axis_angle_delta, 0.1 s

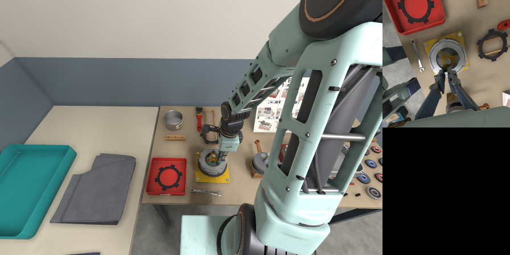R 352 14 122, 0 0 -100, 100 -1 0, 10. Base. Camera -3 137 752, 63 1 -77, 2 -100 0

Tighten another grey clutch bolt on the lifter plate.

position: -0.4 0.1 0.0; rotation: 0.00 0.02 -1.00 27.3; gripper: 0.7
base: 0.0 0.0 0.0
